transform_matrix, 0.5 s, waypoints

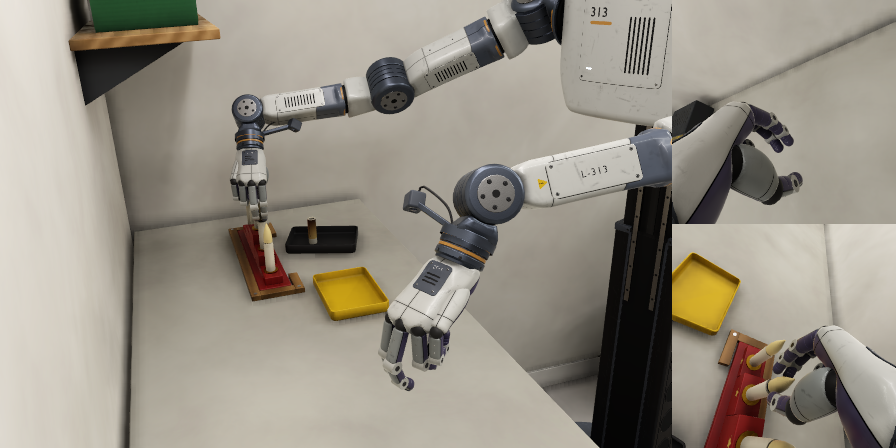R 594 -530 147, 0 0 -100, 56 83 0, 21, tips 15 29 124, 23 65 126, 6 65 125, -10 40 66, -21 39 60. L 777 165 190, 0 1 -100, -100 -5 0, 32, tips 15 -23 125, 24 -70 125, 6 -71 126, -10 -40 66, -22 -39 60. Base. Camera 1224 646 648, -53 -76 -38, -80 59 -5
right matrix: -0.828 0.560 0.002 0.594 0.560 0.828 0.000 -0.530 -0.002 0.001 -1.000 0.147; gripper: 0.021; thumb: 0.015 0.029 0.124; index: 0.023 0.065 0.126; middle: 0.006 0.065 0.125; ring: -0.010 0.040 0.066; little: -0.021 0.039 0.060
left matrix: 0.054 -0.999 0.001 0.777 -0.999 -0.054 0.005 0.165 -0.005 -0.001 -1.000 0.190; gripper: 0.032; thumb: 0.015 -0.023 0.125; index: 0.024 -0.070 0.125; middle: 0.006 -0.071 0.126; ring: -0.010 -0.040 0.066; little: -0.022 -0.039 0.060
base: 0.000 0.000 0.000

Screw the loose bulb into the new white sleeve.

right matrix: -0.838 0.545 -0.001 0.594 0.545 0.838 -0.004 -0.530 -0.001 -0.004 -1.000 0.147; gripper: 0.016; thumb: 0.015 0.032 0.124; index: 0.023 0.061 0.126; middle: 0.006 0.062 0.125; ring: -0.010 0.040 0.065
left matrix: 0.055 -0.999 -0.004 0.777 -0.999 -0.055 0.001 0.165 -0.001 0.004 -1.000 0.191; thumb: 0.015 -0.023 0.124; index: 0.023 -0.071 0.125; middle: 0.006 -0.072 0.125; little: -0.021 -0.039 0.059
